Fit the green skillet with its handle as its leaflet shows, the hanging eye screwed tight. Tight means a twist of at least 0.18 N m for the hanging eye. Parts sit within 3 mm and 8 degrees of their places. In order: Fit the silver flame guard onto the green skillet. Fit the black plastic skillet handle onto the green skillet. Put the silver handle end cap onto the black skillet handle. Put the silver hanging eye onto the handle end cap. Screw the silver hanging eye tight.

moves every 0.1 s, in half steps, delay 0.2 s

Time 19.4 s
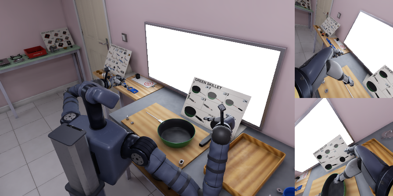C532 R570655450475538589597512522096t515488623i521606624m504606625r487607622l472604602e542710380 L452653552584547526530500405096t515512623i521394624m504394625r487393622l472396602e357666551

hold
R500494500 L500494500
R500480500e500482500 L500480500e500482500
R500464500e500464500 L500464500e500464500
R499452498e502454499 L499452498e500454500
R499450498e504452500 L497452499e503456501
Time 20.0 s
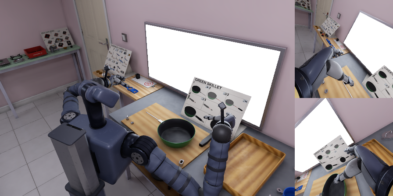C532 R570652451475538589597512522096t515488623i521606624m504606625r487607622l472604602e542708380 L452649552584547526530500405096t515512623i521394624m504394625r487393622l472396602e358664551

R500454500e503454501 L500454500e503458501
R501458502e500458500 L501458502e500458500
R500466500e496466500 L500466500e497462499
R500482500e491480501 L499482498e495474499
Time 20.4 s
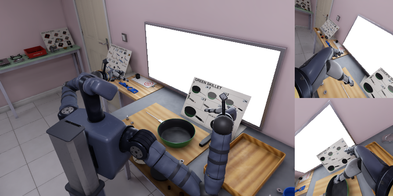C532 R570642450475538589597512522096t515488623i521606624m504606625r487607622l472604602e543698380 L452639552584547527530500405096t515512623i521394624m504394625r487393622l472396602e358654552

hold
R498500501
hold
hold
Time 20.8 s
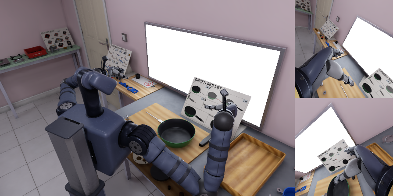C532 R570638450475538589597512522096t515488623i521606624m504606625r487607622l472604602e541693380 L452636552584547526530500405096t515512623i521394624m504394625r487393622l472396602e357649551

hold
L500498500 B500500494
B500500480
R501500497 B500500462
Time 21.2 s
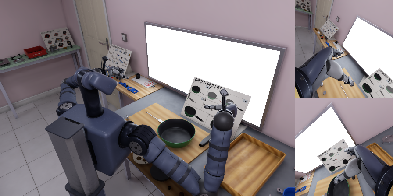C532 R570638450475538589597512522096t515488623i521606624m504606625r487607622l472604602e541693380 L452636552584547526530500405096t515512623i521394624m504394625r487393622l472396602e357649551

B500500447
R503500494 L503498498 B500500437
L503500498 B500500433
B500500435
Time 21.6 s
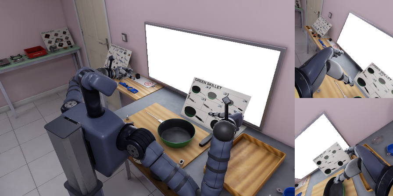C532 R571638428488538592599512508096t515488623i521606624m504606625r487607622l472604602e533693363 L470636547587547514516500401096t515512623i521394624m504394625r487393622l472396602e376649560

B500500442
B500500453
R499500503 B500500468
L497498502 B500500486
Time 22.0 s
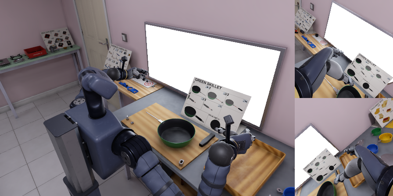C532 R569638401504538592599512490096t515488623i521606624m504606625r487607622l472604602e519693344 L490636536588547498498500400096t515512623i521394624m504394625r487393622l472396602e400649566

R499500505
R499498505 L496500505
hold
hold
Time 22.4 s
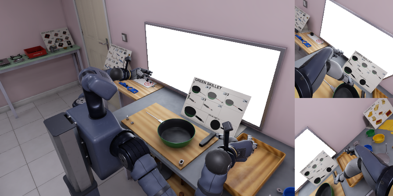C532 R568638399507538592598512488096t515488623i521606624m504606625r487607622l472604602e517693342 L492636535588547496495500400096t515512623i521394624m504394625r487393622l472396602e403649566

hold
R500500500
Li498500500m500512501r500507501l500501500
Li496500500m500543488r500533498l502518507
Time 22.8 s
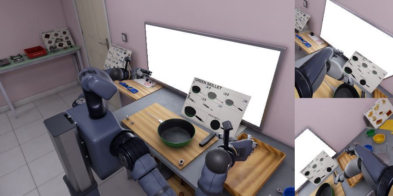C532 R568638399507538592598512488096t515488623i521606624m504606625r487607622l472604602e517693342 L492636535588547496496500400096t515512623i521394624m504394625r487393622l472396602e403649566

Li495500500m501559464r502562474l505549500
Lm502545454r502556453l507563475
Li498500500m502521465r503532451l505545455
Ll503517458
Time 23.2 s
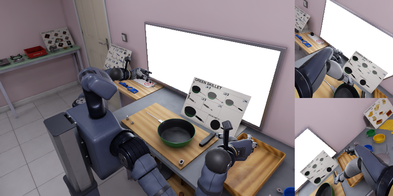C532 R568638399507538592598512488096t515488623i521606624m504606625r487607622l472604602e517693342 L492636535588547496496500400074t515512623i516395624m505452594r489453598l476444603e403649566

Lm501502493r500501490l500501479
Lm500500495l501500496
L503502498501502502500t500493501i499507501r500499496l501500497
L510510494501506506500t500488501i500511501
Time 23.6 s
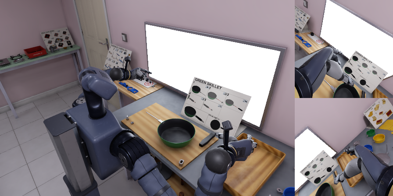C532 R568638399507538592598512488096t515488623i521606624m504606625r487607622l472604602e517693342 L492636535588547496496500400072t515512623i516395624m506457576r490461570l478462562e403649566

L523522484504514514500t500487501i500512501l500499498
L538534474509524523500t500487500i500513500
L551546464513534530500t500488500i500513500
L559558454514542536500t500487500i500513500
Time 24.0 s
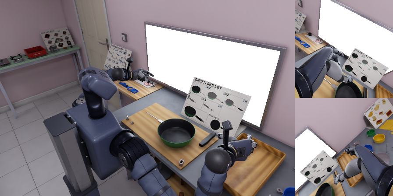C532 R568638399507538592598512488096t515488623i521606624m504606625r487607622l472604602e517693342 L497641531582556489485502401051t515498624i515409625m506456574r490460566l479461560e407650566

L562564448515546538500t500487500i500513500
Re500500500 L559566443515548535500t500489500i500505500e554506490
L555566439515552530500i500505500e551506489
L550566434513554527500t500499500i500503500
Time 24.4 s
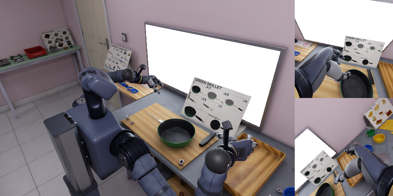C532 R568638399507538592598512488096t515488623i521606624m504606625r487607622l472604602e517693342 L507653522561575474457504410030t515485624i515423625m506456574r490460566l479461560e415651565

L545566430512554525500t500498500
L542566425513558523500t500494499i500508499m500500499r500500499l500500499
L541568419511562519500t500499500i500501500m500501500r501500500l501500500
L537568412509564516500t500494499i500507499m500500499r500500499l500500499
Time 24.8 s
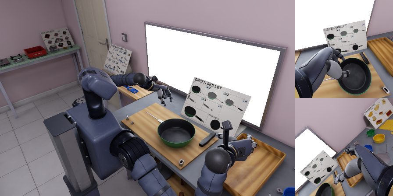C532 R568638399507538592598512488096t515488623i521606624m504606625r487607622l472604602e517693342 L518670504527589464421499439022t515479624i515428625m506456574r490460566l479461560e430655561

L532566408509564511500t500502501i500497501m500500501r500500501l501500500
L527564403507566508500t500502500e560522463
L525562400505566504500m500500501l500500501
L522558397504566500500
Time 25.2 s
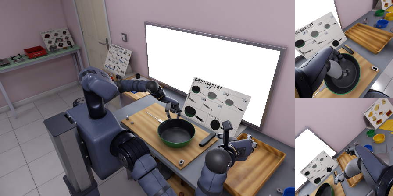C532 R568638399507538592598512488096t515488623i521606624m504606625r487607622l472604602e517693342 L524685485500593463402493483020t515478624i515428626m506457574r490460566l479461559e444660553

L516554396501564495500
L512550396498562492500
L508550405497556490500
L506552423497544490500
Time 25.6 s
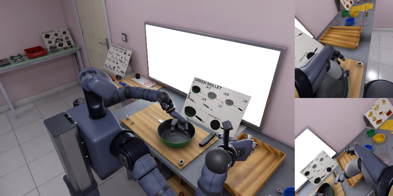C532 R568638399507538592598512488096t515488623i521606624m504606625r487607622l472604602e517693342 L528697462484594468405495531022t515479624i516427626m506457574r490460567l478461560e457668542

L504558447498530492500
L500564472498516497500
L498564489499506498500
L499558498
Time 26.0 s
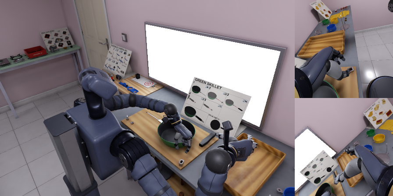C532 R568638399507538592598512488096t515488623i521606624m504606625r487607622l472604602e517693342 L529707450482594471415499552022t515479624i516427626m506457574r490460567l478461560e461674534

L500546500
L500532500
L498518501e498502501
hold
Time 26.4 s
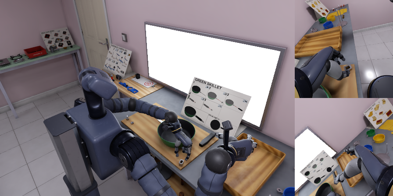C532 R568638399507538592598512488096t515488623i521606624m504606625r487607622l472604602e517693342 L528720449482594471416500553022t515479624i516427626m506457574r490460567l478461560e460682532

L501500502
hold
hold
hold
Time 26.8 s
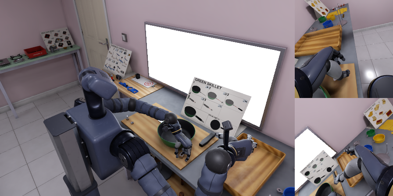C532 R568638399507538592598512488096t515488623i521606624m504606625r487607622l472604602e517693342 L529720450482594471415500553022t515479624i516427626m506457574r490460567l478461560e460682533

R500498500 L499498498
R500490500e500490500 L500490500e500490500
R500478500e500478500 L498478501e500478500
R498466501e500466500 L498466501e498466501
R498456501e502458499 L498458501e500460500
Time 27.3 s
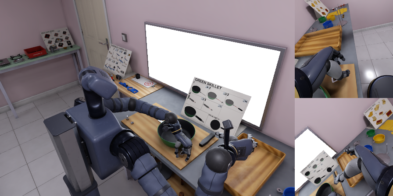C532 R568636399507538592598512488096t515488623i521606624m504606625r487607622l472604602e517691342 L529718450482594471415500553022t515479624i516427626m506457574r490460567l478461560e460679533

R498448501e505450497 L500448500e503454501
R500452500e503454498 L500452500e502458499
R500460500e500460500 L500458500e500460500
R500462500e498462501 L500460500e500460500
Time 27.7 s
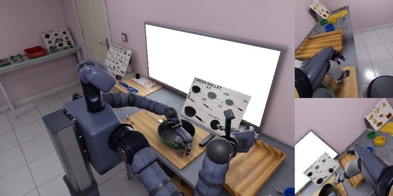C532 R568627399507538592599512488096t515488623i521606624m504606625r487607622l472604602e518683342 L529709450482594471415500553022t515479624i516427626m506457574r490460567l478461560e460673533

R498458501e500460500 L500458500e500458500
R498456501e500458500 L500458500e500458500
R498458501e500458500 L500458500e500458500
R500462500e498460501 L500460500e500460500
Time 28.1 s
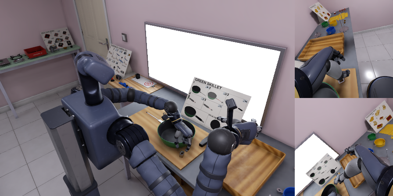C532 R568617399507538592598512488096t515488623i521606624m504606625r487607622l472604602e518672342 L529699450482594471415500553022t515479624i516427626m506457574r490460567l478461560e460661533

R500460500e498460501 L500460500e500460500
R500456500e500456500 L500458500e500458500
R499456498e500458500 L498458501e500458500
R497458499e500460500 L498458501e500458500
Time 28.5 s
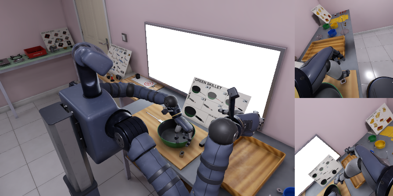C532 R568609399507538592598512488096t515488623i521606624m504606625r487607622l472604602e518665342 L529691450482594471415500553022t515479624i516427626m506457574r490460567l478461560e460655533

R498460501e500460500 L500460500e500460500
R500460500e500460500 L500460500e500460500
R500460500e500460500 L500460500e500460500
R500466500e497466502 L500466500e498462501
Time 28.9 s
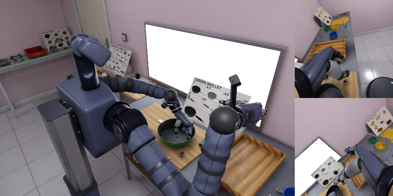C532 R568599399507538592598512488096t515488623i521606624m504606625r487607622l472604602e518654342 L529681450482594471415500553022t515479624i516427626m506457574r490460567l478461560e460643533

R498476501e493474504 L498476501e497468499
R498486501e495486503 L498488501
hold
hold
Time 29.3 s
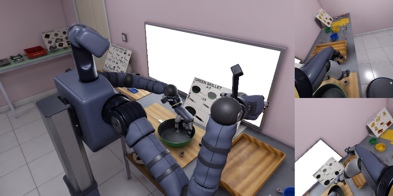C532 R568593399507538592598512488096t515488623i521606624m504606625r487607622l472604602e517648342 L528676450482594471415500553022t515479624i516427626m506457574r490460567l478461560e460637533

hold
hold
R500498500
B500500496
L500498500 B500500485
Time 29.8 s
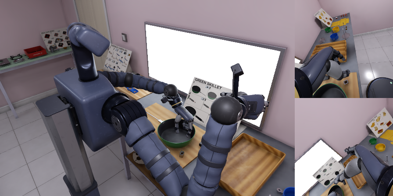C532 R568593399507538592598512488096t515488623i521606624m504606625r487607622l472604602e517648342 L529676450482594471415500553022t515479624i516427626m506457574r490460567l478461560e460637533

B500500470
R500500496 L500498496 B500500455
L499498494500502500500 B500500444
R499500494 B500500435
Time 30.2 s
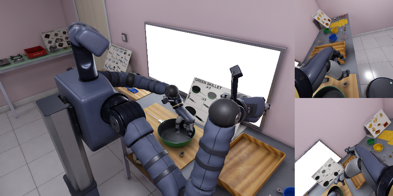C532 R567593393511538592598512484096t515488623i521606624m504606625r487607622l472604602e514648338 L529676446481594472418500557022t515479624i516427626m506457574r490460567l478461560e464637531

L499500498 B500500430
R497498499 B500500427
B500500428
B500500432
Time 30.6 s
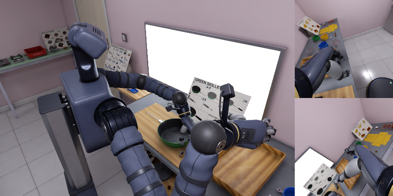C532 R557593366528538588593512466096t515488623i521606624m504606625r487607622l472604602e495648323 L530675424475594476430500572022t515479624i516427626m506457574r490460567l478461560e482637521

B500500439
R499500503 B500500449
R500500504 B500500462
B500500476
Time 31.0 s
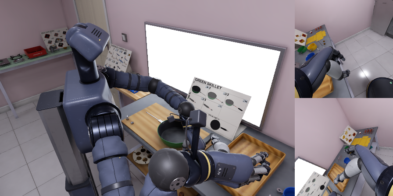C532 R540593337547538580583512446096t515488623i521606624m504606625r487607622l472604602e467649309 L526676400471594482448500586022t515479624i516427626m506457574r490460567l478461560e503637504

R503498505 B500500490
R503498505 L503500505
hold
hold
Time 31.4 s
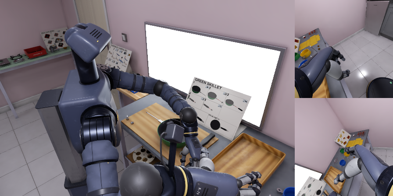C532 R534593330551538577580512441096t515488623i521606624m504606625r487607622l472604602e462648307 L524676394470594484454500589022t515479624i516427626m506457574r490460567l478461560e506637500

hold
hold
L501502506500508500500
L503506517500518500500
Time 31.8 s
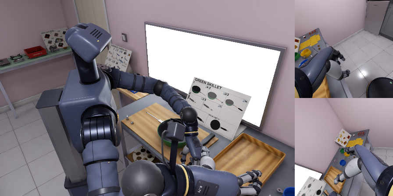C532 R534593331551538577580512441096t515488623i521606624m504606625r487607622l472604602e462648307 L525676395470594484453500588022t515479624i516427626m506457574r490460567l478461560e506637501

L504512530500534500500
L503516542500548500500
L506520550500560500500
L505522557500568500500
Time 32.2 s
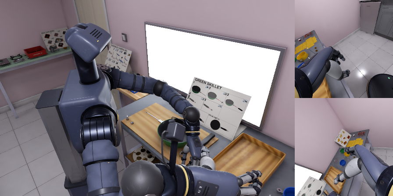C532 R534593331551538577580512441096t515488623i521606624m504606625r487607622l472604602e462648307 L525677400467594490470500596022t515479624i516427626m506457574r490460567l478461560e505638501

L504524560500570500500
L503524558500570500500
L503524558500570500500e512478465
L504524560500572500500e514468464
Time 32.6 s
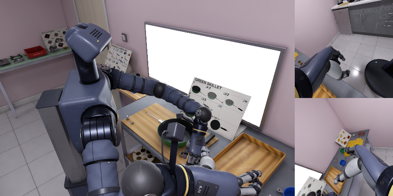C532 R534593331551538577580512441096t515488623i521606624m504606625r487607622l472604602e462648307 L526682411466594504513500599022t515479624i516427626m506457574r490460567l478461560e505639498

L504524560500572500500e511474459
L502524559500570500500
L503524561502570499500
L501524562502572499500
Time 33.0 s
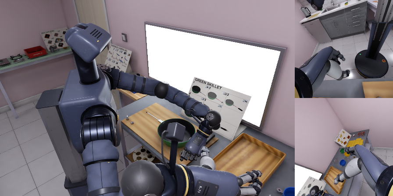C532 R534593331551538577580512441096t515488623i521606624m504606625r487607622l472604602e462648307 L527688426473594522566501575022t515479624i516427626m506457574r490460567l478461560e508634488

L501524562501572497500
L501526562499570498500e503492498
L502526563500570500500
L502524563502570499500
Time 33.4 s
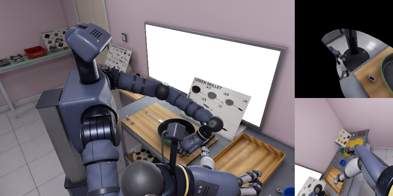C532 R534593331551538577580512441096t515488623i521606624m504606625r487607622l472604602e462648307 L528693439489594532595500532022t515479624i516427626m506457574r490460567l478461560e508633486

L501524562502570499500
L501526562500568500500
L501532555500558500500
L500542544500546500500
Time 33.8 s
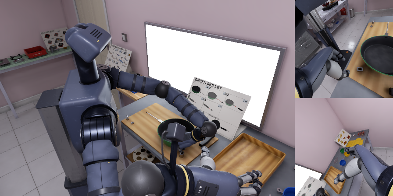C532 R534593331551538577580512441096t515488623i521606624m504606625r487607622l472604602e462648307 L529698453507594534598500480022t515479624i516427626m506457574r490460567l478461560e508632491

L499554526500530500500e487536510
L499562514501516502500e478556499
L500562504
L500558500e481540483
